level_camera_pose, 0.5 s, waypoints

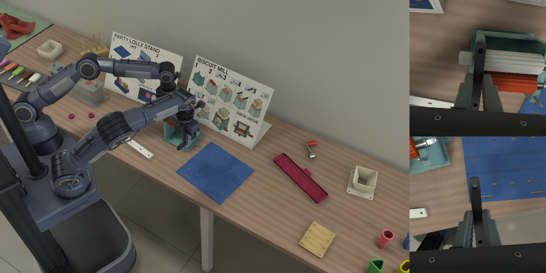R -87 1268 1103, 0 100 -1, 75 0 -67, 12. L -168 1315 1320, 0 100 0, 84 0 -54, 12. Base. Camera 1468, -1 75 66, 100 1 0
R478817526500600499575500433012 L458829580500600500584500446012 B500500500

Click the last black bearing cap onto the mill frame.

R478817526500600499575500433000 L458832580500600500584500446000
